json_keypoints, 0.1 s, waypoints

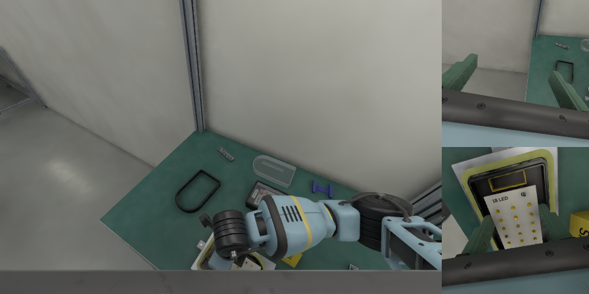R 254 -19 44, 0 0 -100, 85 -52 0, 69. L 402 447 496, 79 -29 -55, -48 -84 -24, 110. Base. Head 0 46. Camera 112 0 650, 70 0 -72, 0 -100 0
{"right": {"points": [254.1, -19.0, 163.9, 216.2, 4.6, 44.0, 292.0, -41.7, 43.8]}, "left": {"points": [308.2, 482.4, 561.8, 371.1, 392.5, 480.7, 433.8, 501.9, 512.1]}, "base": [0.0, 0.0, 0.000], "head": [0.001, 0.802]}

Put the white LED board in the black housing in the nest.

{"right": {"points": [252.6, -19.1, 162.9, 211.8, 7.0, 42.5, 296.4, -44.1, 43.3]}, "left": {"points": [308.5, 482.2, 562.0, 371.3, 392.3, 480.7, 433.9, 501.9, 511.9]}, "base": [-0.1, 0.1, 0.000], "head": [0.010, 0.801]}
